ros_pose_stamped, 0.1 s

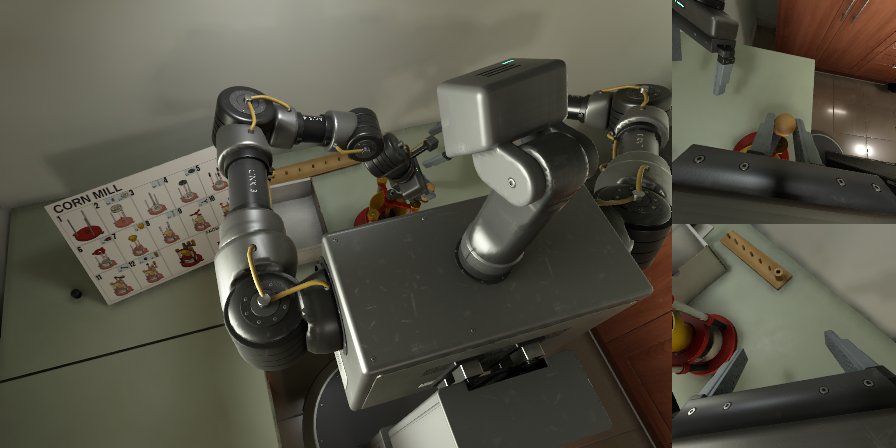R 586 -260 137, 31 54 -79, 87 -50 0, 108. L 406 -161 221, -4 -62 -78, -100 6 0, 26. Base. Camera -123 243 1128, 47 -16 -87, -27 -96 2
right_pose: {position: {x: 0.5860, y: -0.2597, z: 0.1368}, orientation: {x: -0.818, y: -0.473, z: -0.283, w: 0.164}}
right_gripper: {position: 0.1080}
left_pose: {position: {x: 0.4062, y: -0.1609, z: 0.2212}, orientation: {x: 0.645, y: -0.689, z: 0.226, w: 0.241}}
left_gripper: {position: 0.0261}
base: {forward: 0.0000, left: 0.0000, turn_left: 0.000}

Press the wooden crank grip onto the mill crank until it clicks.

right_pose: {position: {x: 0.5861, y: -0.2604, z: 0.1359}, orientation: {x: -0.818, y: -0.473, z: -0.283, w: 0.164}}
left_pose: {position: {x: 0.4200, y: -0.1646, z: 0.2210}, orientation: {x: 0.700, y: -0.633, z: 0.245, w: 0.221}}
left_gripper: {position: 0.0159}
base: {forward: 0.0001, left: 0.0000, turn_left: 0.000}
